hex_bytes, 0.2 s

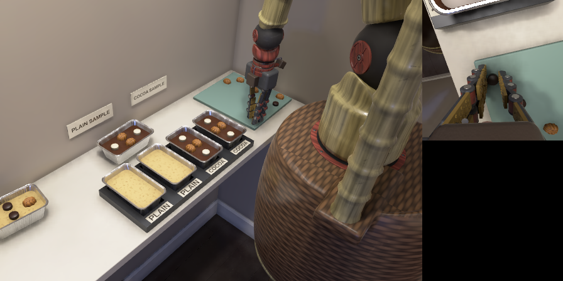R 192 762 1056, 0 100 0, -65 0 76, 20. Base. Camera 796, 4 64 77, 100 -7 0

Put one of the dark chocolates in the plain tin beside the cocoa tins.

810803723800800800DC9800800800
